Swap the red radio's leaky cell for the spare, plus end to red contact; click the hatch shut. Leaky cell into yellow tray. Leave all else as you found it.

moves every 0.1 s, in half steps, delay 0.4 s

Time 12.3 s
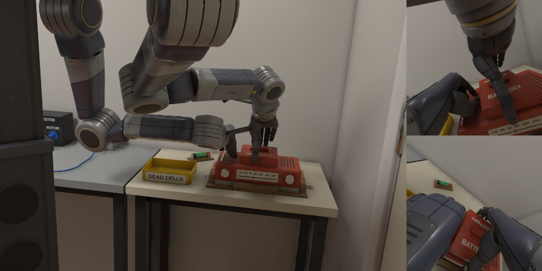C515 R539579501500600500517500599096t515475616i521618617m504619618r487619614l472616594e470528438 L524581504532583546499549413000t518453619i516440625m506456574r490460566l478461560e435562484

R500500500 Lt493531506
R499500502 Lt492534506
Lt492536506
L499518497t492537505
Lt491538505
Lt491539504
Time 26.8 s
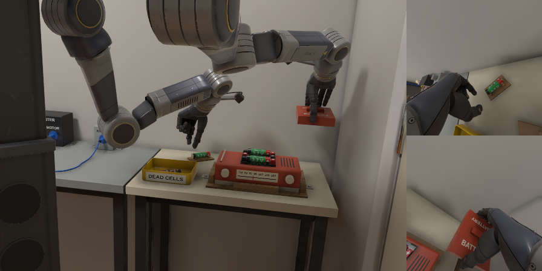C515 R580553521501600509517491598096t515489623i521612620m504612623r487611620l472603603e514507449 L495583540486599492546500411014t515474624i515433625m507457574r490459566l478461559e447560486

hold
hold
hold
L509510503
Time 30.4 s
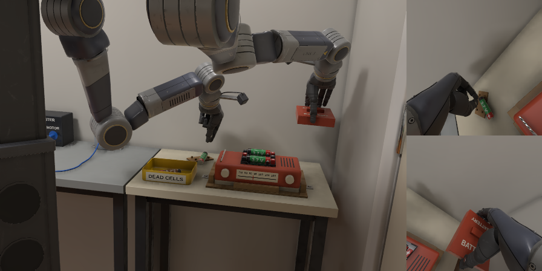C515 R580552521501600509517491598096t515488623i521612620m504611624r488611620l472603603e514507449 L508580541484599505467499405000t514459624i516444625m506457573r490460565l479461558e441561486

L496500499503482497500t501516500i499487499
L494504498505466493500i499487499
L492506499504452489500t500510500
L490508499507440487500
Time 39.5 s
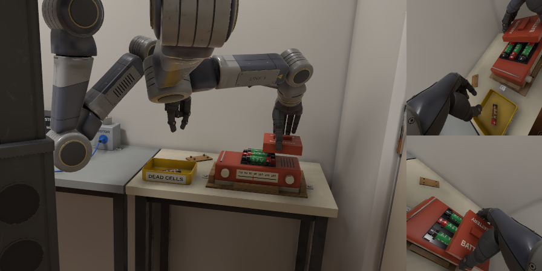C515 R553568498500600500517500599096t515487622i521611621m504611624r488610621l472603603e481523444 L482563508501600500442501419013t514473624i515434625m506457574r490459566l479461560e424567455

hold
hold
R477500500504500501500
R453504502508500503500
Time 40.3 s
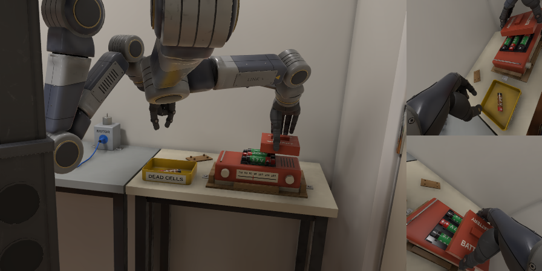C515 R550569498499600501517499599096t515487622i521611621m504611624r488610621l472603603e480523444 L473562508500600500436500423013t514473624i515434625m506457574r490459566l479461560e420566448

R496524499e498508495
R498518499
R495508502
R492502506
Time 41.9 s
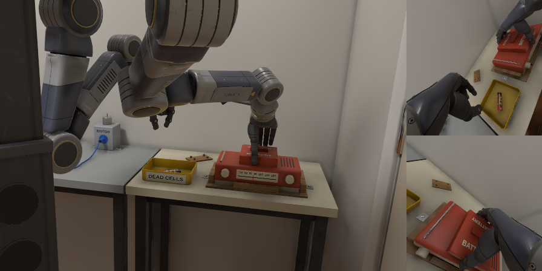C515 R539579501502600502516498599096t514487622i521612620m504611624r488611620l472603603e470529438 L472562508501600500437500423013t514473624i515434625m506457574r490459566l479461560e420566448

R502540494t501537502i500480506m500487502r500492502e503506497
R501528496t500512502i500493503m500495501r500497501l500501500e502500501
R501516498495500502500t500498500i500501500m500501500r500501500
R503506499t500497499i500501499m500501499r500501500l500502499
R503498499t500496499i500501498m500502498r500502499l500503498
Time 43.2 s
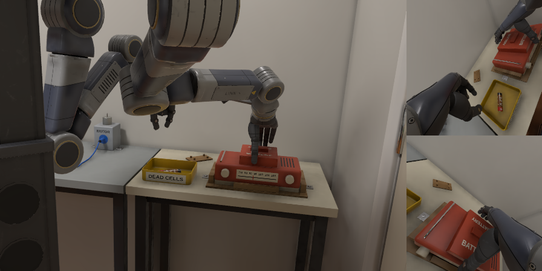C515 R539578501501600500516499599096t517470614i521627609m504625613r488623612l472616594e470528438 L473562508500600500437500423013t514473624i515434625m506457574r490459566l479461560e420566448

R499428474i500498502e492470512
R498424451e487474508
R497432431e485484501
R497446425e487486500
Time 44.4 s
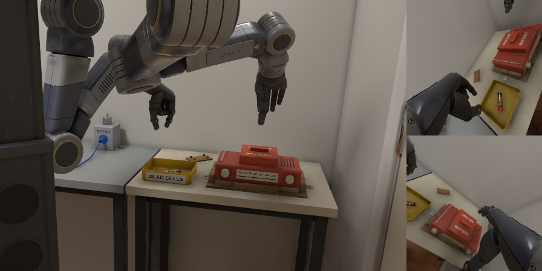C515 R538549482501600501516499599096t515470612i521623613m504623614r487624610l471619590e465519441 L473562508500600500437500423013t514473624i515434625m506457574r490459566l479461560e420566448

hold
hold
hold
hold
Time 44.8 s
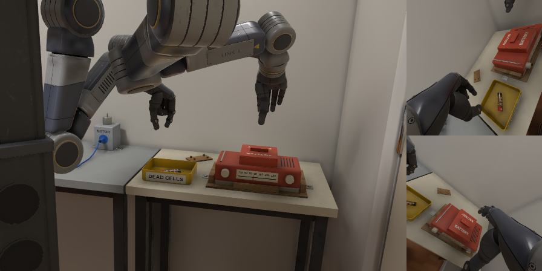C515 R538549482501600500516499599096t515470612i521623613m504623614r487624610l471619590e465519441 L473562508500600500437500423013t514473624i515434625m506457574r490459566l479461560e420566448

hold
hold
hold
hold
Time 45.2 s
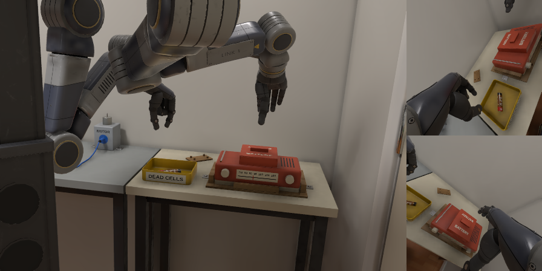C515 R538550482501600500516499599096t515470612i521623613m504623614r487624610l471619590e465519441 L473562508500600500437500423013t514473624i515434625m506457574r490459566l479461560e420566448

done
